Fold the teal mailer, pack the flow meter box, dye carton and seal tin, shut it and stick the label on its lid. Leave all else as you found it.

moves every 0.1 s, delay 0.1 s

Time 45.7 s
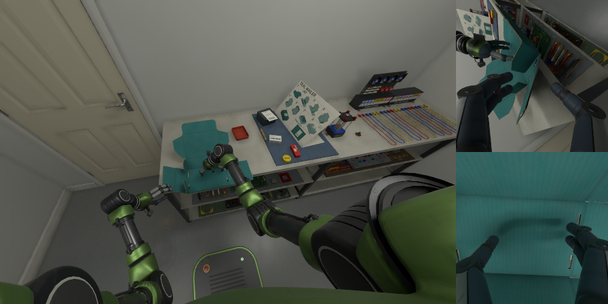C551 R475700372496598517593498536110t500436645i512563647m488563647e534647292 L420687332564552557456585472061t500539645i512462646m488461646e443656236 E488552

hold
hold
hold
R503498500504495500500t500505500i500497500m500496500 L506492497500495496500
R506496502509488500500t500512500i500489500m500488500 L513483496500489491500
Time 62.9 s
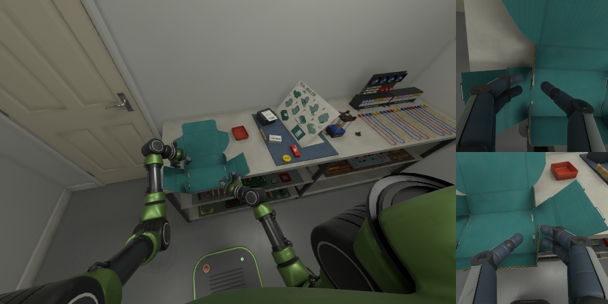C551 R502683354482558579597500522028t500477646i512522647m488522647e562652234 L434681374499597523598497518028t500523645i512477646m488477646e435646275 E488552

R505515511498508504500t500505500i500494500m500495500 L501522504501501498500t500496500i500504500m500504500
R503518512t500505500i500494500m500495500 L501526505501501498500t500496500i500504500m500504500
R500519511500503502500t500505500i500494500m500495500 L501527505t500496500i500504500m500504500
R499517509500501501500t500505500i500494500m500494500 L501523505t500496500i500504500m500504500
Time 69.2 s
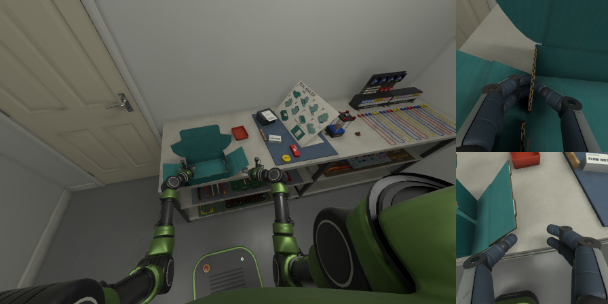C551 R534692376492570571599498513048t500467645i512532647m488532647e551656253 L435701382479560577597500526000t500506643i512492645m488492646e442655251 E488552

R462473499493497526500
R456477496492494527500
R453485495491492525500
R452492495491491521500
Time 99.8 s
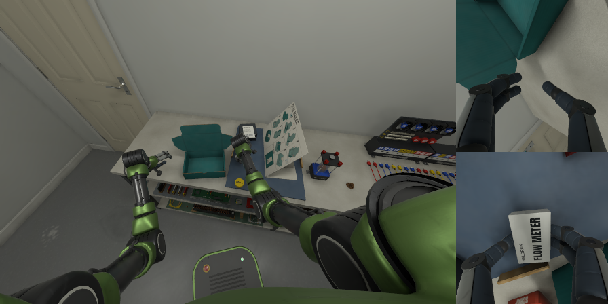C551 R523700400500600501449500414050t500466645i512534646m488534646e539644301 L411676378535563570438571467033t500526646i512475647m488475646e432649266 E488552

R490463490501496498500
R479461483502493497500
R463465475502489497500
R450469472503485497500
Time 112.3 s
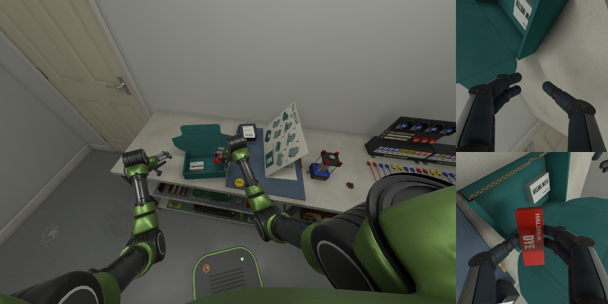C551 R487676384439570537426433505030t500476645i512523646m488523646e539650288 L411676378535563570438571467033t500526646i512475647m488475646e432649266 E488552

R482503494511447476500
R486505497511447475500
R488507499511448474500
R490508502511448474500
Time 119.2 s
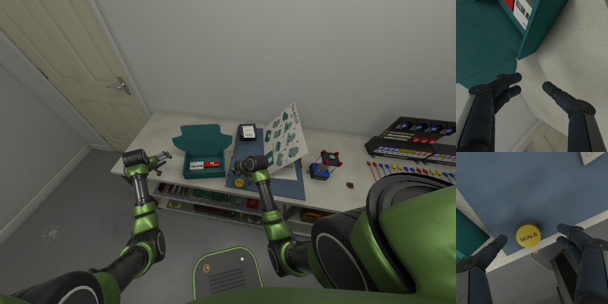C551 R520691357505600504583498444080t500451645i512548647m488548647e551656263 L411676378535563570438571467033t500526646i512475647m488475646e432649266 E488552

hold
hold
hold
R500503498t500505500i500496500m500496500
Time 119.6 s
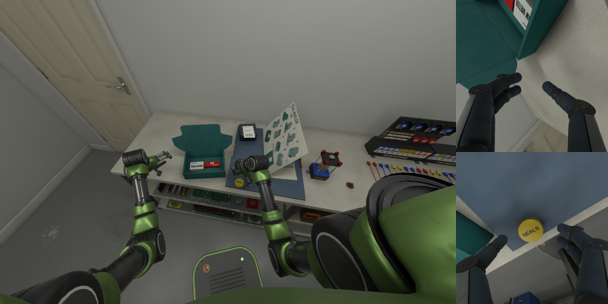C551 R518691356500600500577500437080t500451645i512548647m488548647e551656263 L411676378535563570438571467033t500526646i512475647m488475646e432649266 E488552

R499507498i500495500m500495500
R498513497t500505500i500495500
R497517497t500505500i500495500m500495500
R497519497t500505500i500495500m500495500
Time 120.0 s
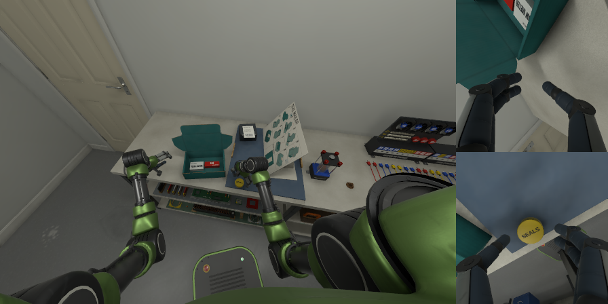C551 R518694356500600500578500437071t500456645i512544647m488544647e551656262 L411676378535563570438571467033t500526646i512475647m488475646e432649266 E488552

R498520498t500505500i500495500m500495500
R500517499t500505500i500495500m500495500
R500513499t500505500i500495500m500495500
R501507499t500505500i500495500m500495500
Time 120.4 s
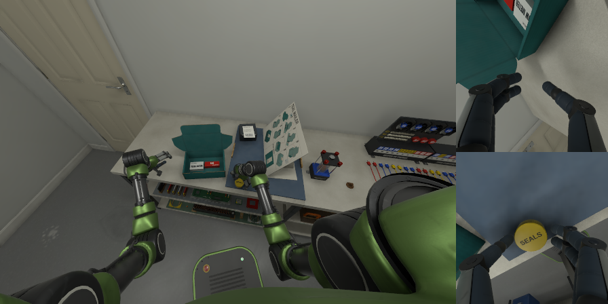C551 R517701355500600500578500437059t500462645i512538647m488538647e551656261 L411676378535563570438571467033t500526646i512475647m488475646e432649266 E488552

Rt500505500i500495500m500495500
Rt500505500i500495500m500495500
R500500499t500505500i500495500m500495500
Rt500502500i500495500m500495500
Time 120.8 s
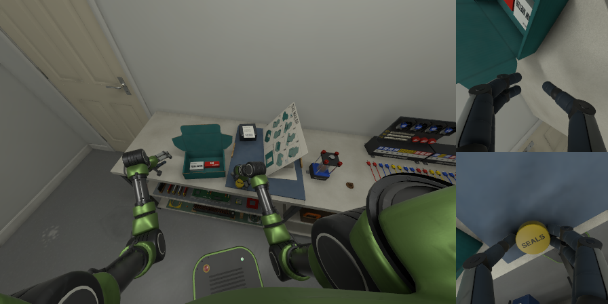C551 R517702355500600500578500437049t500467645i512533647m488535647e551656260 L411676378535563570438571467033t500526646i512475647m488475646e432649266 E488552

R500498500t500499500i500500499m500495500
R500492500i500500499m500495500
R500484500m500499500
R498475500t500505499i500497500m500499499
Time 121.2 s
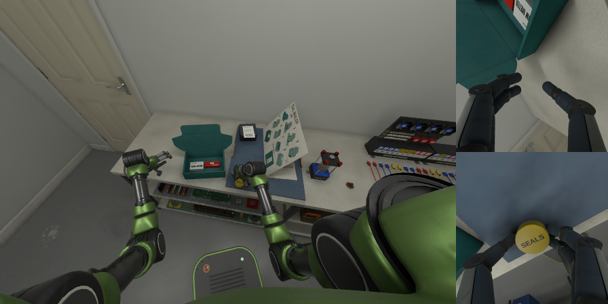C551 R517701355500600500578500437049t500466646i512532646m488531647e551656260 L411676378535563570438571467033t500526646i512475647m488475646e432649266 E488552

R494469501500499501500t500509498i500495500m500496499
R482465505499495503500t500511498i500493500m500494499
R468463510498491504500t500509498i500492499m500493499
R454464518498484504500m500492499
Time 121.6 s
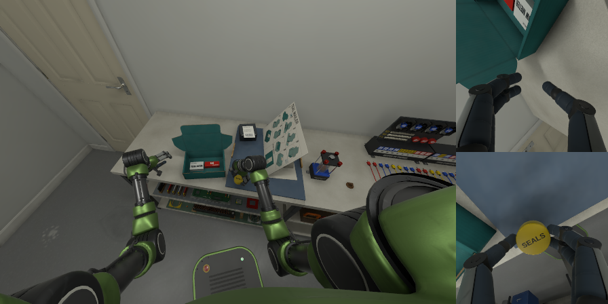C551 R515692356499600500579501438046t500469645i512532647m488532647e551656264 L411676378535563570438571467033t500526646i512475647m488475646e432649266 E488552

R444467523498477503500
R438475528499470501500
R436484530500465499500
R437497530502464498500
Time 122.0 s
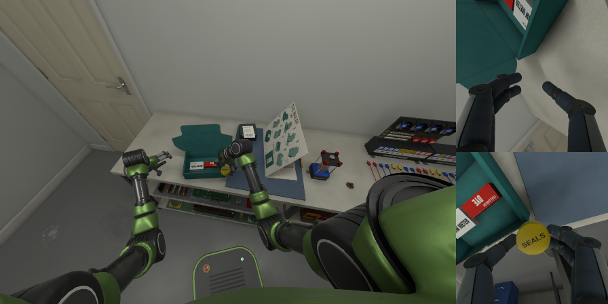C551 R493680365497600497594502465045t500469645i512532647m488531647e543653281 L411676378535563570438571467033t500526646i512475647m488475646e432649266 E488552

R441507528503466498500
R453513521503474499500
R467512513503483500500
R484509506502492500500
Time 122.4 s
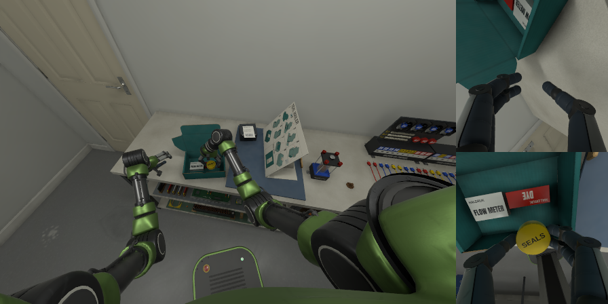C551 R474682374501600498600499504045t500469645i512532647m488531647e531643299 L411676378535563570438571467033t500526646i512475647m488475646e433649266 E488552

hold
R500500500
hold
hold
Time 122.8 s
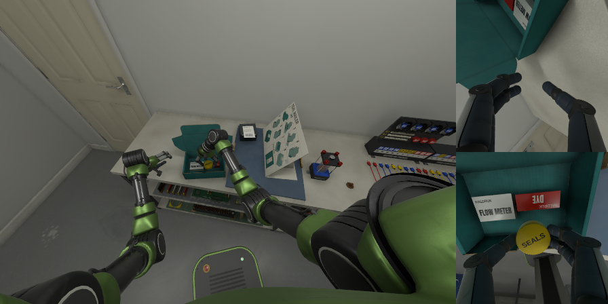C551 R471684375501600500600499508045t500469645i512532647m488531647e528642301 L411676378535563570438571467033t500526646i512475647m488475646e432649266 E488552

R501502499500500501500
R502507499
R502516499
R502525499
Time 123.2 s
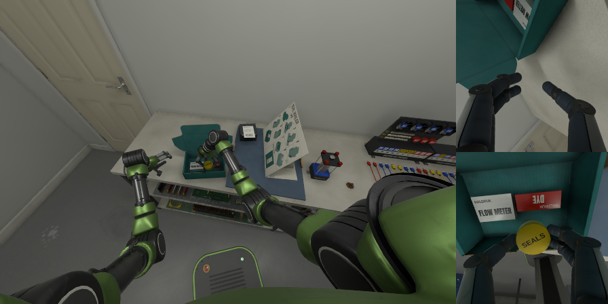C551 R471685375500600500600500508045t500469645i512532647m488531647e529642301 L411676378535563570438571467033t500526646i512475647m488475646e432649266 E488552

R502533499501501500500
R501537499
R501533499
R501526499
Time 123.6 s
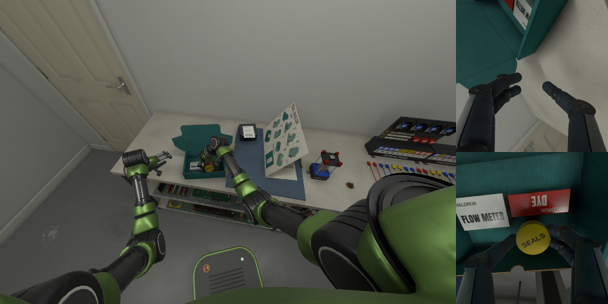C551 R471697375500600500600500507045t500469645i512532647m488531647e530643300 L411676378535563570438571467033t500526646i512475647m488475646e432649266 E488552

R501517499
R501511499
hold
hold
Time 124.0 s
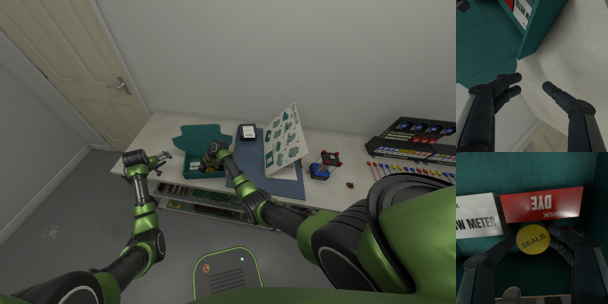C551 R471704375500600500600500507045t500469645i512532646m488531647e530643300 L411676378535563570438571467033t500526646i512475647m488475646e432649266 E488552

hold
Rt500504499i500496499m500497499 Lt500508500i500492500m500492500
R501499500t500501500i500500501m500500501 Lt500517500i500483500m500483500
R501497499t500499500i500502500m500502500 L501499500t500518500i500482500m500482500
R501494499t500498500i500503500m500503500 L504498501501498498500
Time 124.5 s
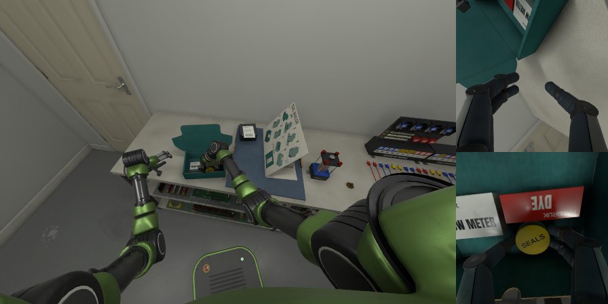C551 R471704375500600501600500507047t500468645i512532647m488531647e530643300 L411676378535563570438571467048t500533646i512468647m488468647e432649266 E488552

R501490499t500496500i500504500m500504500 L514497506504494493500
R500484500t500492500i500507500m500507500 L526495511509488487500m500498500
R501474499i500505500 L542493516513480477500
R502465498501498500500 L552491518515473469500
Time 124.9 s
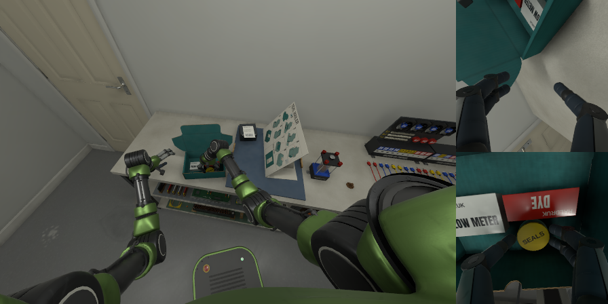C551 R471701375500600501600500507056t500464645i512537647m488536647e530643300 L415675380534557575445577466072t500545646i512456647m488456647e434650265 E488552

R507457496504493499500 L556491514514470462500
R513455494508485497500i500501500 L553492508512469459500
R523458492515474493500 L549496500508469456500
R531465491522464491500 L545499493504471454500
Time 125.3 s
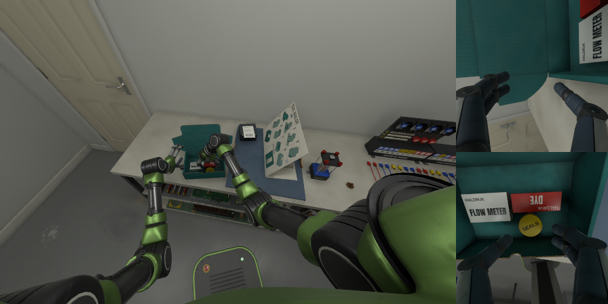C551 R473687374501600505599498515063t500459645i512539647m488540647e530644298 L433672386522530593494595470072t500545646i512456647m488456647e440653256 E488552

R537474493527459489500 L541504487500472453500
R540480497529457489500 L538508482496474453500
R539487503530457489500 L537513477493475453500
R538493509531457489500 L536516474490477453500
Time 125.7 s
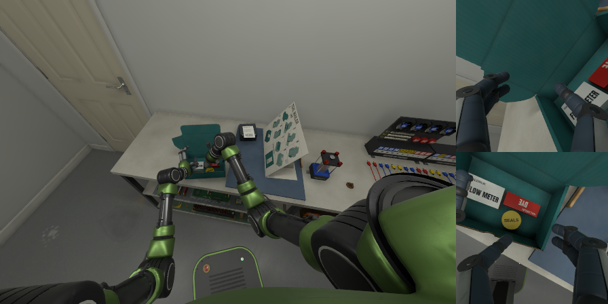C551 R485676374502593537581477554063t500459645i512540647m488540647e535649290 L448672384501521598555581482072t500545646i512456647m488456647e444655246 E488552

R534499515531457488500 L535519471488478453500
R531503518531457487500 L534520470486481456500
R526506521531458485500 L528518474487485464500
R523508522530458484500 L520513480491490474500
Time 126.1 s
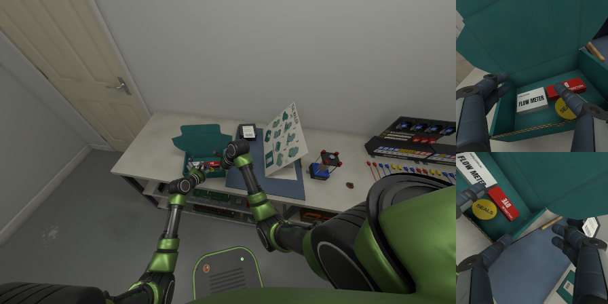C551 R497675379485573566540443572063t500459645i512540647m488540647e543653280 L460679374491537592593535495072t500545646i512456647m488456647e444656237 E488552

R519509522529458482500 L511506489495494486500
R516509521528457480500 L505503495498498494500
R512509519526457478500
R510509518524457476500
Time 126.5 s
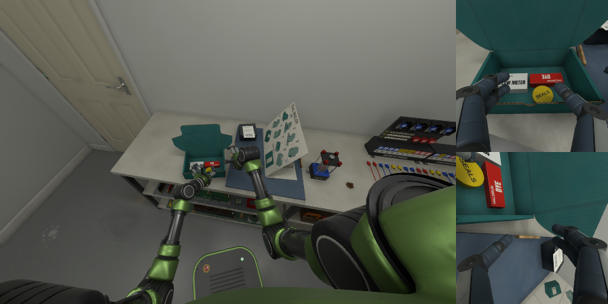C551 R504677388460552575491416554063t500459645i512540647m488540647e547654275 L466683369492547588599512503072t500545646i512456647m488456647e444656234 E488552

R509507517522458474500
R508505517521458472500
R507501517519458471500
R506498518517458470500
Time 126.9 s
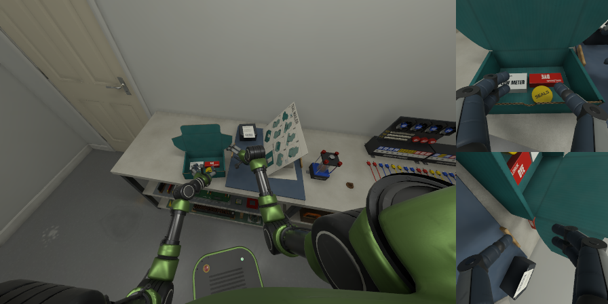C551 R507680395438548562446416511063t500459645i512540647m488540647e548654278 L466683369492547588599512502072t500545646i512456647m488456647e444656233 E488552

R505491520516458469500
R505484522515459468500
R505475524514460468500
R504468525512462469500
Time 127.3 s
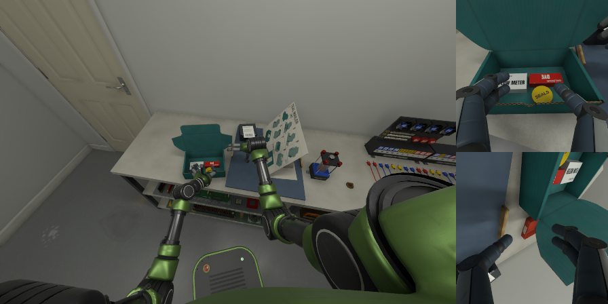C551 R509678401432563538427444462063t500459645i512540647m488540647e547650289 L466683369492547588599512502072t500545646i512456647m488456647e444656233 E488552

R503468521510469474500
R502473515507477481500
R501484507504487489500
hold
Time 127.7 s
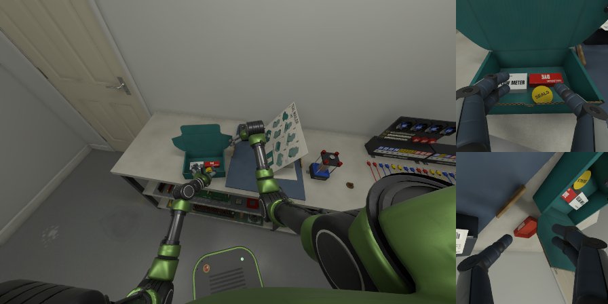C551 R510669408442578523434472430063t500459645i512540647m488540647e544644302 L466683369492547588599512502072t500545646i512456647m488456647e444656233 E488552

hold
R500499499
hold
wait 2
R499499499
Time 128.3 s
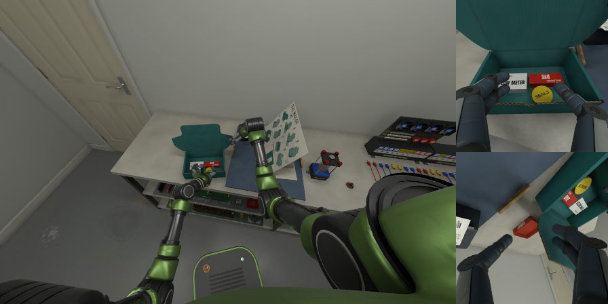C551 R510667410446582520439478424063t500459645i512540647m488540647e544643304 L466683369492547588599512502072t500545646i512456647m488456647e444656233 E488552

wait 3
R493499498t500504501i500496500m500496500 L499502499
R486500497t500505501i500495500m500495500 L498505498
R477501495t500505500i500495500m500495500 L497509498
R473501494500500499500t500505500i500495500m500495500 L497512498
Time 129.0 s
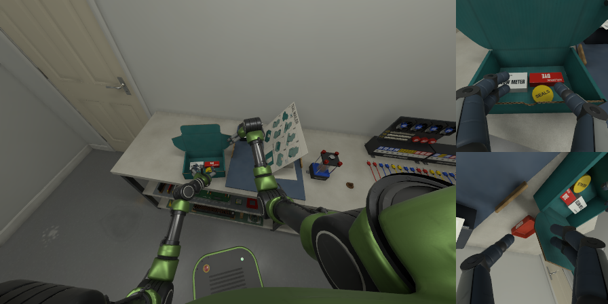C551 R507667409446581520439478424056t500463646i512536647m488537647e543643304 L465684369492547588599512502072t500545646i512456647m488456647e444656233 E488552

R475501491t500501500i500499500m500499500 L498515498
R480501487t500504499i500497499m500496499 L499515498
R487501477500501501500t500502500i500497500 L500512499
R491502466501502502500t500503500i500497500 L500512498
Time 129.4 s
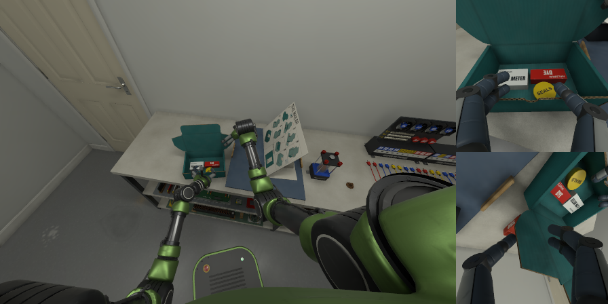C551 R500668407447582521438479424050t500466645i512534647m488534647e540644302 L465688369492546588599512502072t500545646i512456647m488456647e444656233 E488552

R491505459501504503500t500501500m500499500 L500512498
R487506458502505505500t500501500
R477505465502507506500
R467502476502508507500 L499511498499500503500
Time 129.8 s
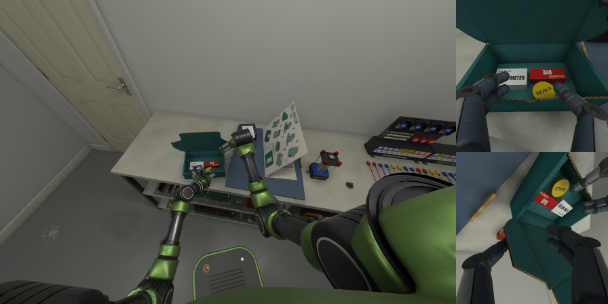C551 R495669393444579525435478427049t500465646i512531647m488531646e541649292 L465688370493546588599510502071t500544645i512456647m488455646e444656234 E488552

R459498492503508507500t500505500
R457495506503508506500 Lt500502500
R460495519503507506500t500506499 Lm500502500
R466495527502506505500t500506499
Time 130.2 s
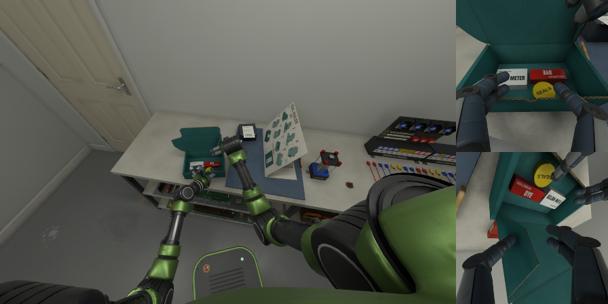C551 R484669390442574533430475433049t500465646i512531647m488531646e539651286 L464688370493546588599510502072t500544645i512456647m488455646e444656234 E488552

R476497530502504504500t500505499 Lt500502501
R484498528502503503500 Lt500502501
R491499520
R495499513501502501500
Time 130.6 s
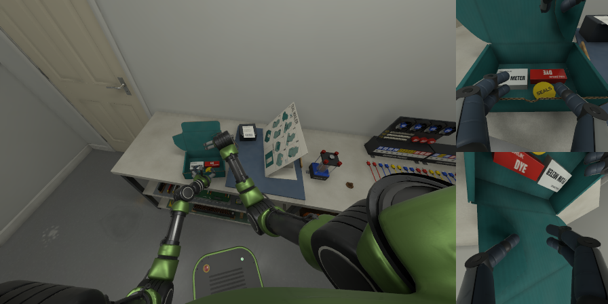C551 R474667401440570539427473437042t500471645i512531647m488531646e533647294 L465688370493546588599510502072t500545645i512456647m488456646e444656234 E488552

Rt500499501
Rt500498501
R502500497500499500500t500497501
R505500490500498499500t500496500 L500511498m500501501
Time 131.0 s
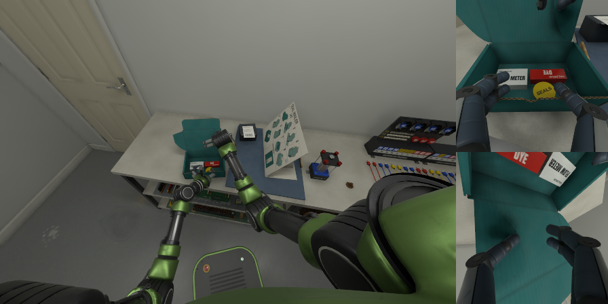C551 R473667403441570540427473438042t500471645i512531647m488531646e532646296 L465688370493546588599510502072t500545646i512456647m488456646e444656234 E488552

R513501478499496498500t500496500 L500506498
R523502468498495496500 L500500498
R536504467497493495500t500497501 L502490498500501505500m500501500
R545505471496492495500 L504480499503504508500
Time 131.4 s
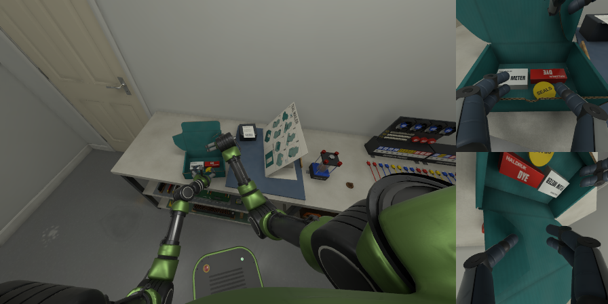C551 R479668394441572536429475435046t500468645i512531647m488531646e535649291 L465688369493547588599511502073t500546646i512456647m488457647e444656234 E488552

R547505477497493495500 L510473502508511517500
R543504481498495497500t500501500 L514472506512518527500t500499500m500499500
R532503481498499500500 L514475511517525536500
R519504480497504506500 L509478514519529542500
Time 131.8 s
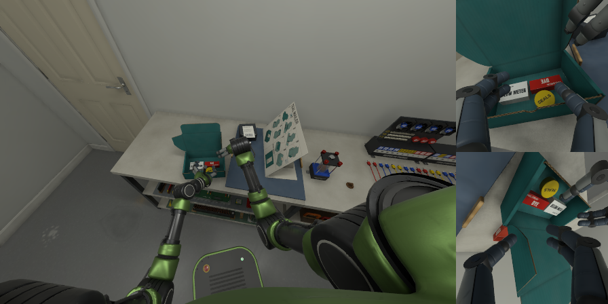C551 R494670386442576529433476430047t500467646i512531647m488531646e542652282 L468679371497537593593534490073t500546646i512456647m488457647e444656234 E488552

R498508476493514518500 L500481517520531545500
R479511473489525531500 L490482519520532546500
R463511471484534542500 L477485520520534545500
R455508472482540548500 L466487520519535545500
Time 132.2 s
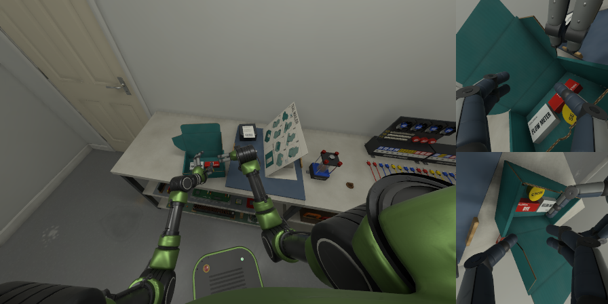C551 R494672379433567533430458443046t500467646i512531647m488531646e546655273 L469673376516519597560576476072t500546646i512456647m488456647e445656240 E488552

R455504476480543551500 L454490518517536545500
R457500479479545551500 L445492516516536545500
R463497483477545551500 L439494513515537545500
R468497485476545551500 L436496511514538544500
